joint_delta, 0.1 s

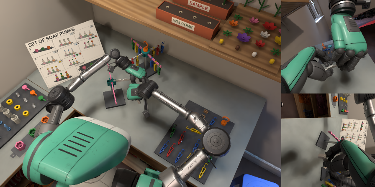R joints 132 37 -105 110 103 -51 -43, 514 -7 220, 56 -11 -82, -18 95 -26, 0, tips 15 39 125, 24 54 126, 6 52 125, -10 43 56, -22 42 51. L joints 92 25 -60 68 118 -81 -39, 556 0 227, -25 -28 -93, -9 96 -26, 10, tips 15 -35 124, 23 -60 126, 6 -61 125, -10 -40 66, -21 -39 60. Torso joints 179. Base. Camera -103 -246 1181, 54 20 -82, 35 -94 0

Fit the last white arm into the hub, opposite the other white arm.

Rt501518494i497492497m498490495r500500500l500500500 L500500500500500500500493t500497500i500505500m500505500r500500499l500500500 B500500500
